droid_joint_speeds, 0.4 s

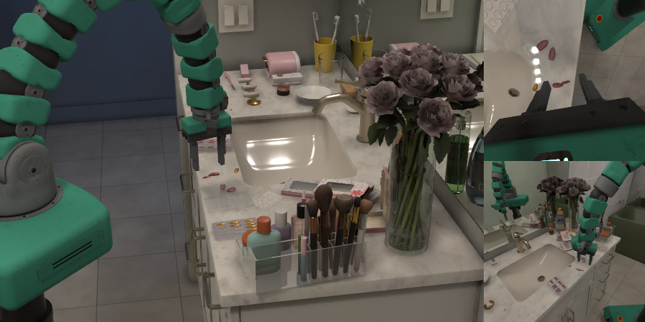R joints 3 14 10 27 -28 11 -54, 527 -85 54, 0 0 -100, -88 48 -1, 56. Torso joints 384. Camera -801 -1218 934, 71 55 -45, 60 -80 -3

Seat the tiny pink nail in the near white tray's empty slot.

[-0.02, 0.02, 0.00, -0.01, -0.01, -0.01, -0.03, 0.70, 0.000]
